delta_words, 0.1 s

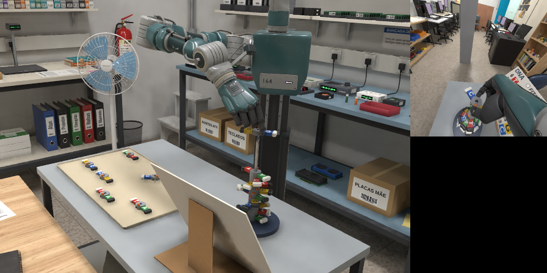R 141 326 1002, 40 91 13, 33 -1 -95, 13, tips 16 28 124, 15 66 125, 7 45 63, -10 43 56, -22 41 51. Base. Camera 1457, 1 33 94, 100 -2 0

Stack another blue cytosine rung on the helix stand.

R left 1 down 3 near 1 close 13t500512497i501488497m500500500r500500500l501499500 B500500500
